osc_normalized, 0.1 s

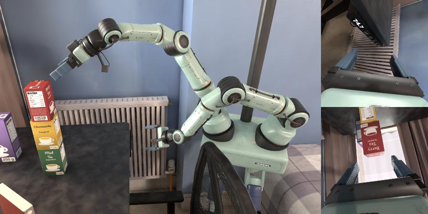R 324 -667 1249, 32 -75 -58, 92 39 0, 94. L 22 -455 818, -34 -84 -43, -51 -22 83, 94. Camera 1016 -91 1530, -85 -26 -45, -29 96 1

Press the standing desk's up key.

done
